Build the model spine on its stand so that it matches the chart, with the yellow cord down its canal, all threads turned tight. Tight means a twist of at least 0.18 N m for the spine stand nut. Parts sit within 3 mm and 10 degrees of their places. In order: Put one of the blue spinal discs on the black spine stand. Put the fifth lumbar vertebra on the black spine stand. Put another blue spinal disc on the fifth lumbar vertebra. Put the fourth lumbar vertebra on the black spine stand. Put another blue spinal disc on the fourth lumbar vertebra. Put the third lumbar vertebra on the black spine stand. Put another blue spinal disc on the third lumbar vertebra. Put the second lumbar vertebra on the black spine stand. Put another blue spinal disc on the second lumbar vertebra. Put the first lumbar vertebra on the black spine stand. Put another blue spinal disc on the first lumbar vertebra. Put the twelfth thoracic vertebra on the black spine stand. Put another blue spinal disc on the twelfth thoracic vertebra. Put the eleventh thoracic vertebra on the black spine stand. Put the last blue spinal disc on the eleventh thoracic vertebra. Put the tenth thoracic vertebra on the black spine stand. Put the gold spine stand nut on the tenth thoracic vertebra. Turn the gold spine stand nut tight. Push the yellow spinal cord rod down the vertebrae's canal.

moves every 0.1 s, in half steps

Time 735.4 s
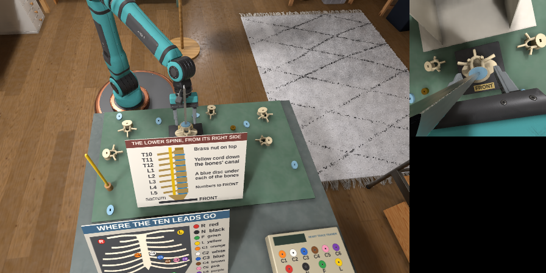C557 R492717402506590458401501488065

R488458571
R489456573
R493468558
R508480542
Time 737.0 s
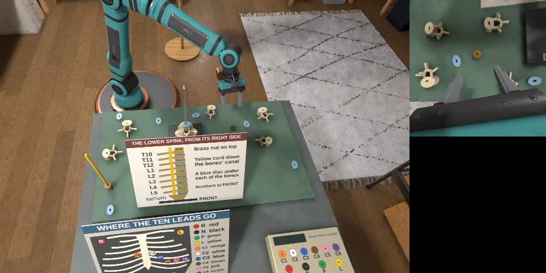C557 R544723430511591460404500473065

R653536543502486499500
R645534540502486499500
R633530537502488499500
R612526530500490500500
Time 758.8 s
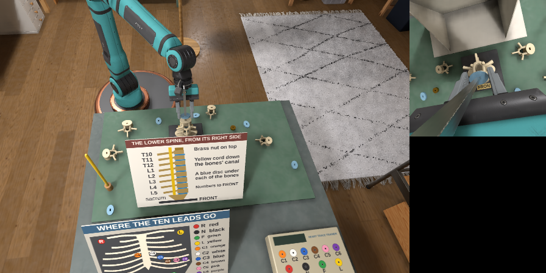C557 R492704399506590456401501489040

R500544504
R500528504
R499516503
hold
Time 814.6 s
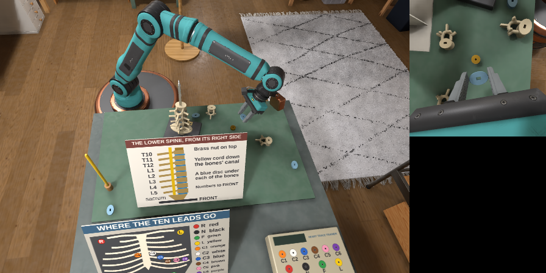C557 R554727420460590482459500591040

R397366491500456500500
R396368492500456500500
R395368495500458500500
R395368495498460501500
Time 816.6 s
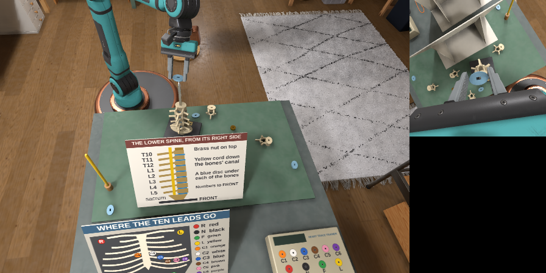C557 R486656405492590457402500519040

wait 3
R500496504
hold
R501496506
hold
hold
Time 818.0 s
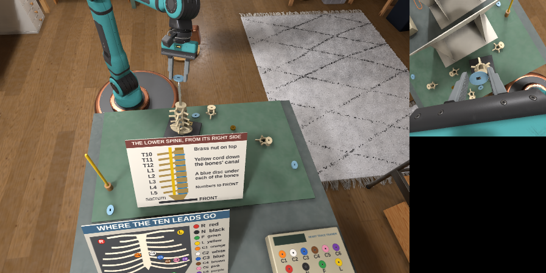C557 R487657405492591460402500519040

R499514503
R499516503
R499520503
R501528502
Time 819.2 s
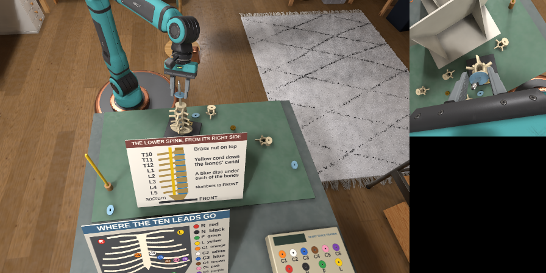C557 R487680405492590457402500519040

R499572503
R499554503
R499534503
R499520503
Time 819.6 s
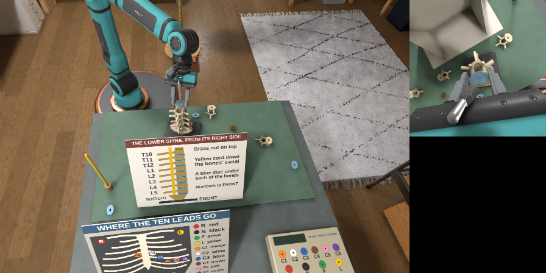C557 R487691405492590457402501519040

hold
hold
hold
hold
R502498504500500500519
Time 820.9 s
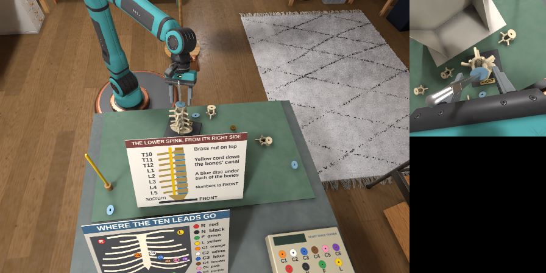C557 R487691407498590456402507519059

R510462570
R511460572
R507464560
R495474546500506500500
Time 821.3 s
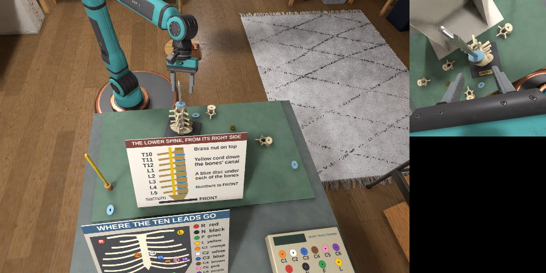C557 R489685419499590456402508519059

R473486532502518499500
R437496526502538499500
R399502524502560499500
R364506524501578502500
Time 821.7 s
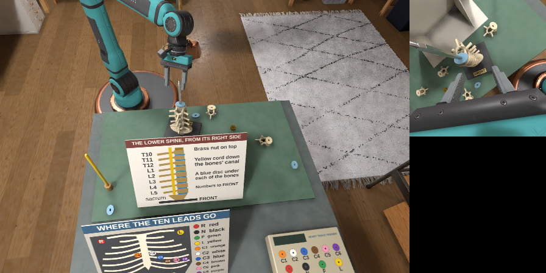C557 R479684423490590458409508540059

R340510524501588502500
R327516521503596503500
R325518520503602503500
R334522516503606503500
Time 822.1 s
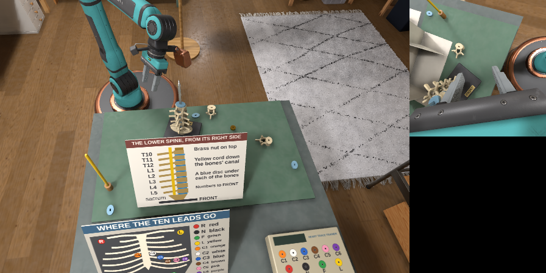C557 R455686425472591468436507577059

R347526512503608503500
R370530504503608501500
R393532496504610500500
R419536486504610500500
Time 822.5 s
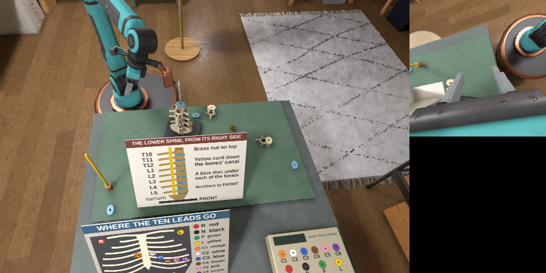C557 R430692426459591495499505600059

R442538478504610500500
R463540473503610501500
R481542467503608501500
R494542463502608499500
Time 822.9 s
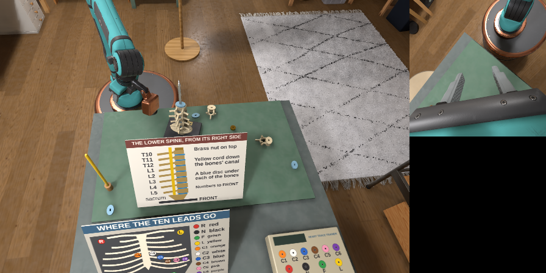C557 R424699421465591522557503582059

R503544459502608499500
R511546456499608498500
R518546452500608500500
R525546449499608498500
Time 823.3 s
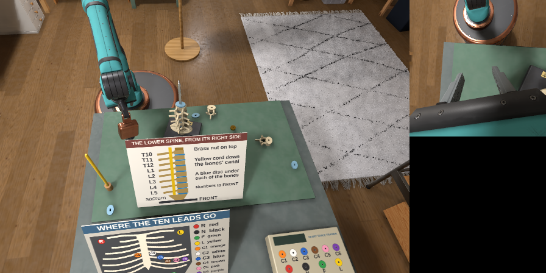C557 R426707413484591538594502534059

R531546447499608498500
R536548444499608498500
R537548441499608498500
R538550439499608498500
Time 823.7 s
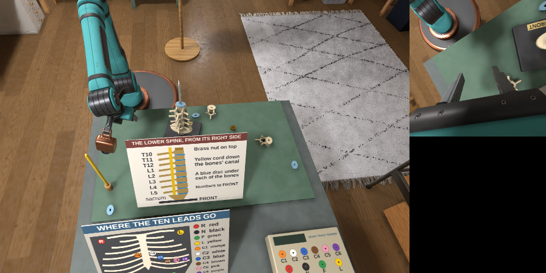C557 R431714405507591541598501481059

R539550436497608499500
R540552434497608499500
R540552434497608499500
R537552435497602499500
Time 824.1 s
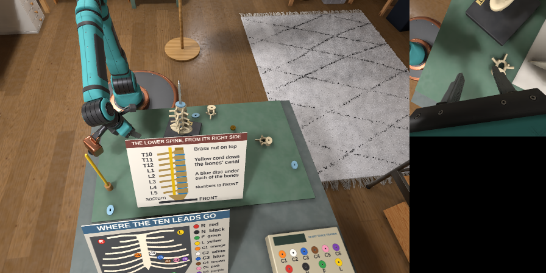C557 R439724393531591527564501423059

R533550441497594499500
R529546447497582499500
R525542458498568501500
R516536468498550501500
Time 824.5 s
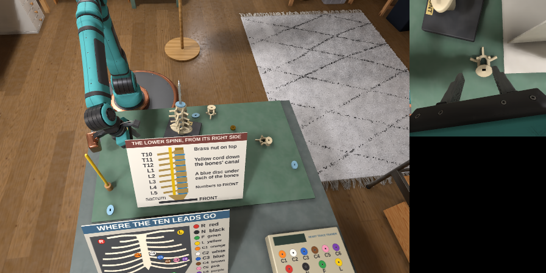C557 R443732384539591510523501403059

R511528480498532501500
R507520490497518499500
hold
hold
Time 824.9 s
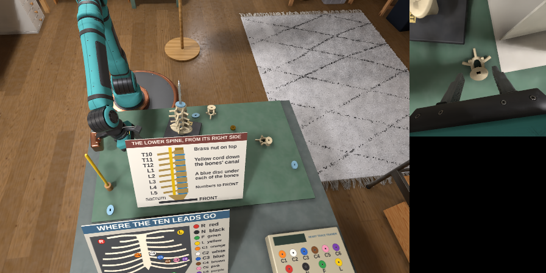C557 R445735382540591505512500401059

R499498503500500500500
hold
hold
R501508502
R503522503
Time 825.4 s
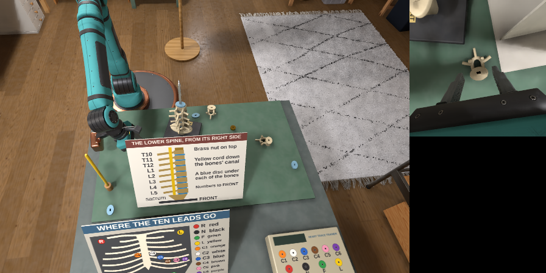C557 R445735382540591505512500401059

R503538503
R503546501
R501540502
R499528503
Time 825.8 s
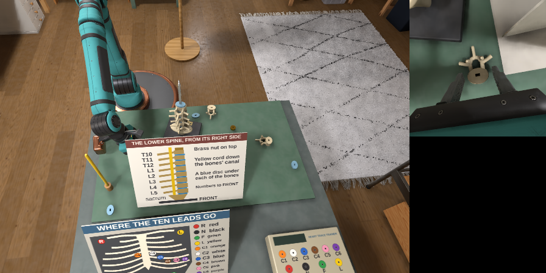C557 R445742382540591505512500401059

R499514503
hold
hold
hold
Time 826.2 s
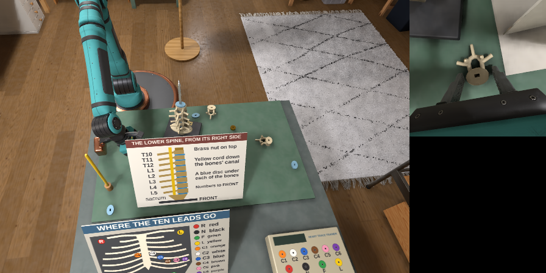C557 R445745382540591505512500401059

hold
R501498502500498500480
hold
hold
hold
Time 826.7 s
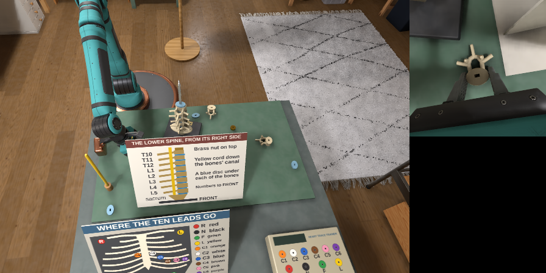C557 R445745382540591505513500401043

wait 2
R499492503
R499480503
R498456505498498501500
R498428510499492503500
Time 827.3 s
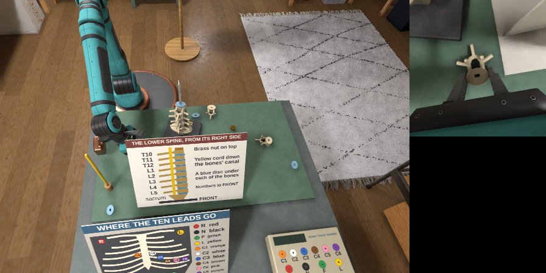C557 R445741382540591505513500401043

R498394521497476503500
R498366534499456507500
R498348545497436508500
R502340554496418511500
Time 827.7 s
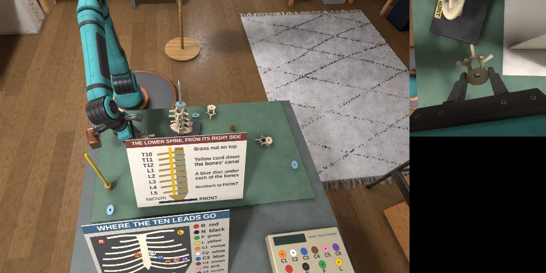C557 R445721387534593513537499407043

R506344557496404511500
R510356557495394509500
R514372551494390507500
R519384546495388504500
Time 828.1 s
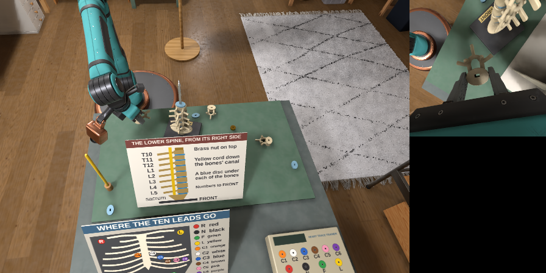C557 R446698395518595525582500443043

R523396540495388504500
R525406537496390502500
R529416531498390501500
R533424529500390500500
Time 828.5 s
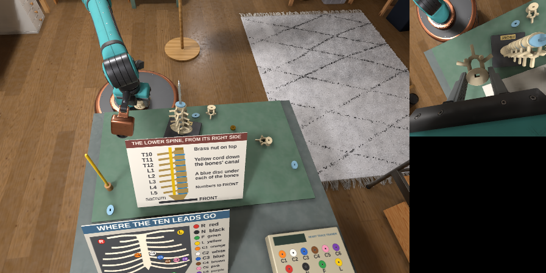C557 R450683401499596528600500502043

R535430524500390500500
R536436521502390499500
R537440518503390501500
R539444518503390501500
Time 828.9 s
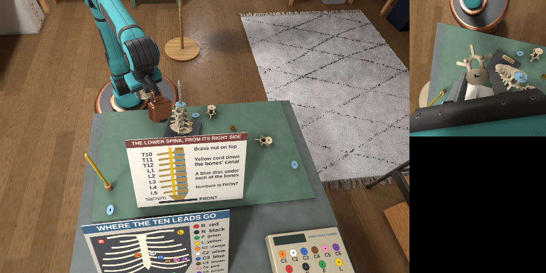C557 R456673404483596522580500561043

R542448514502392504500
R543452512502392504500
R544456511502392504500
R545460508502390505500
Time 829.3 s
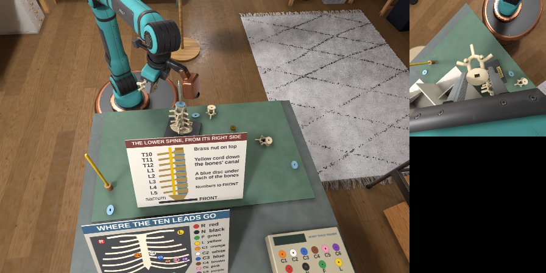C557 R463665405471595509530500595043

R547462507502390505500
R549464506501390506500
R549466506498390505500
R552470507498390505500
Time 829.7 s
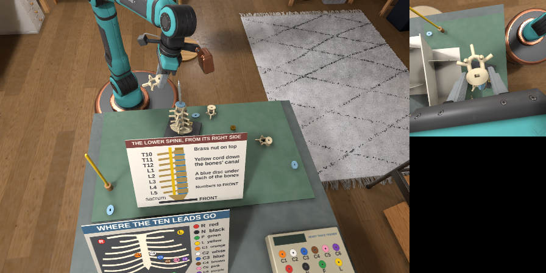C557 R471660406468594489468500595043

R553472507496390506500
R553474507496392506500
R553478505494396505500
R549482506495404502500
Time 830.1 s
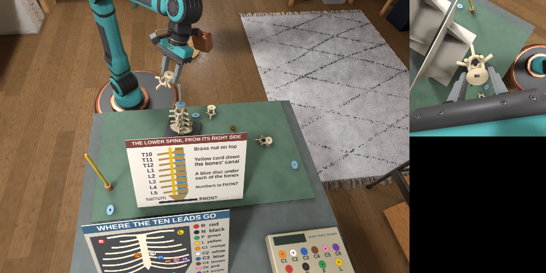C557 R480656406478593470420500560043

R543486507495418502500
R535490509495432502500
R527496507496450500500
R518500505497464499500
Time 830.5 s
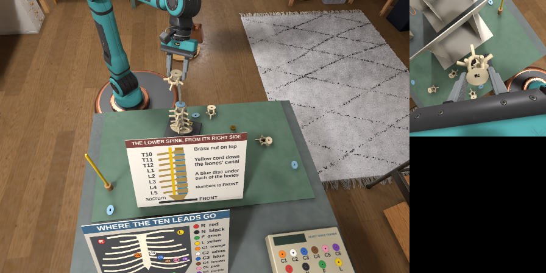C557 R486655407490592461403500526043

R511502504497480499500
hold
hold
R500498504500498500500
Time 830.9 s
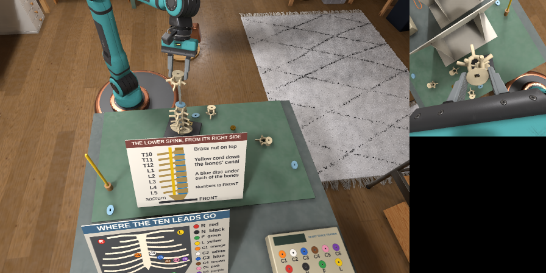C557 R487656407492591460402500519043

hold
hold
hold
R501500502502500499500
R503504501504500500500
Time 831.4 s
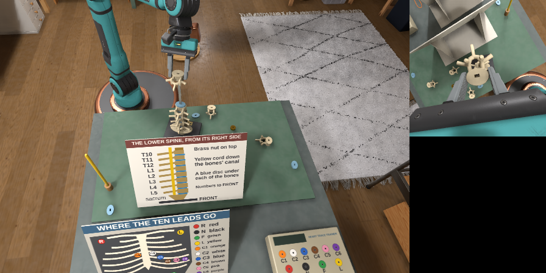C557 R487656407493592460402500519043

R503508501
R503514501
R501516502502500499500
R499520503
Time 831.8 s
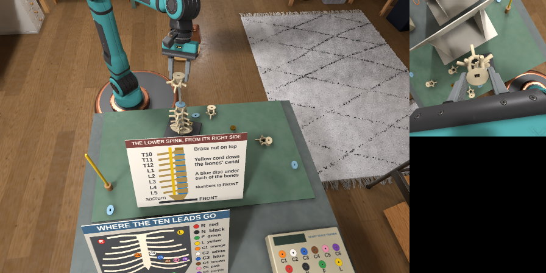C557 R487658407493592462402500519043

R499526503
R499532503
R499544503496500500500
R500554504494500501500
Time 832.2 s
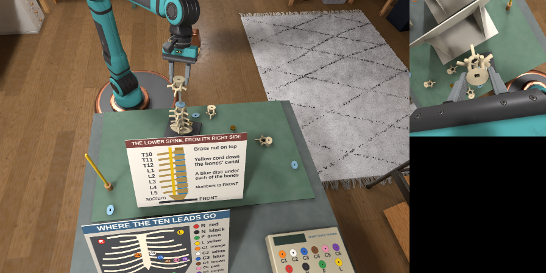C557 R487663407493592463402500519043

R500572504
R500586504
R499594503499500498500
R499592503
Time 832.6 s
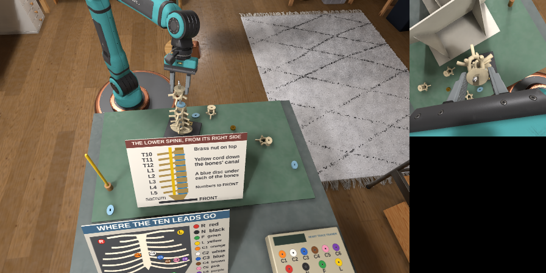C557 R487677407493592460402500519043

R499578503
R502560504
R502540504
R500524504
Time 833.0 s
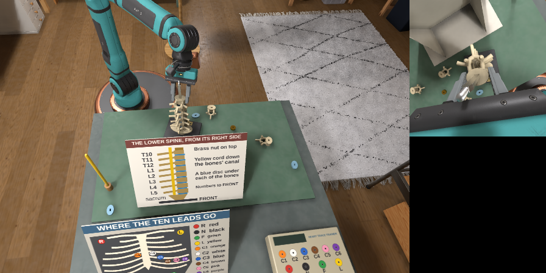C557 R487688407493592460402501519043

hold
hold
hold
hold
R501498502500500500514
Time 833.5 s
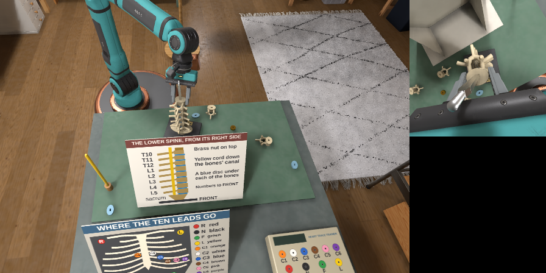C557 R487690407493592460402501519043

hold
hold
hold
R500496504498500496500
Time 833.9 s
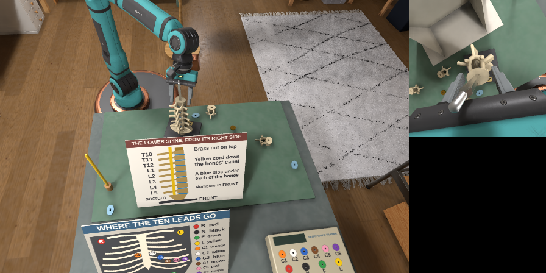C557 R487690407493592460402501519057

R502492510497500488500
R505486522496500486500
R507476539497500488500
R510468557
